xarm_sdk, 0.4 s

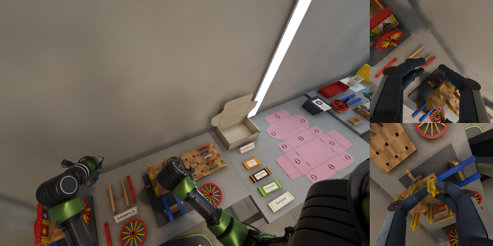R 398 -19 1017, 0 0 -100, -98 20 0, 9, tips 0 -13 145, 12 15 147, -12 11 145. L 443 298 1121, 32 14 -94, 84 -50 22, 26, tips 0 22 145, 12 -20 146, -12 -21 146. Base. Head -10 51. Camera 106 -12 1793, 61 -11 -78, -17 -98 0
right.set_servo_cartesian([397.6, -18.7, 1016.6, -179.8, 0.0, -101.5])
right.set_gripper_position(58)
right.move_thumb(0.0, -12.8, 144.6)
right.move_index(11.5, 14.6, 146.7)
right.move_middle(-11.5, 11.1, 145.3)
left.set_servo_cartesian([442.6, 298.1, 1121.2, 166.9, -16.0, 63.1])
left.set_gripper_position(172)
left.move_thumb(0.0, 21.9, 144.9)
left.move_index(11.5, -20.5, 146.5)
left.move_middle(-11.5, -21.1, 146.3)
base.move(0.0, 0.0, 0.0)
head.move(-9.9, 51.4)

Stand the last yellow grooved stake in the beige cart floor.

right.set_servo_cartesian([396.9, -18.7, 1007.4, -180.0, 0.0, -101.5])
right.set_gripper_position(0)
right.move_thumb(0.0, -9.7, 143.6)
right.move_index(11.5, 7.6, 143.7)
right.move_middle(-11.5, 10.4, 145.6)
left.set_servo_cartesian([442.9, 298.1, 1121.1, 166.9, -16.0, 63.1])
left.set_gripper_position(171)
left.move_thumb(0.0, 22.0, 144.9)
left.move_index(11.5, -20.5, 146.4)
left.move_middle(-11.5, -20.5, 146.2)
base.move(0.0, 0.1, 0.0)
